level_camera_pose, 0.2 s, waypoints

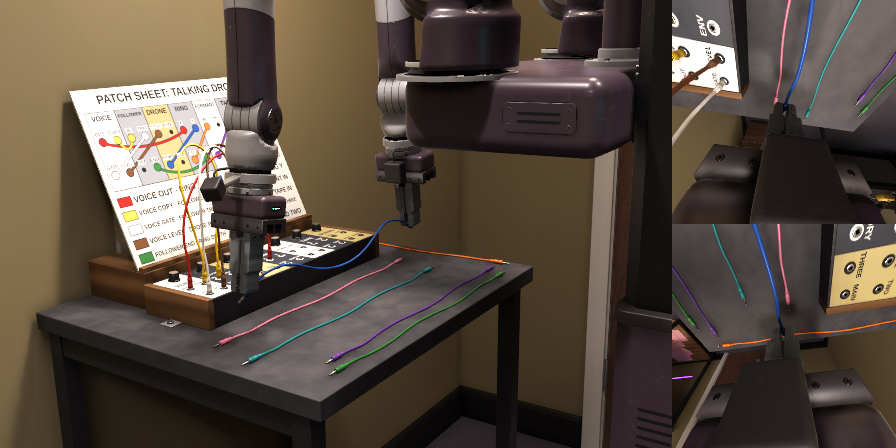R 124 329 1378, 9 99 9, -82 2 58, 6. L -135 329 1022, -9 99 -14, 80 -1 -59, 6. Base. Camera 409, -1 24 97, 100 3 0
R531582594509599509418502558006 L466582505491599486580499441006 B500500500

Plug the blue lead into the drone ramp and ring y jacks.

R528580593499600497419501558000 L465580506500600498581499441000
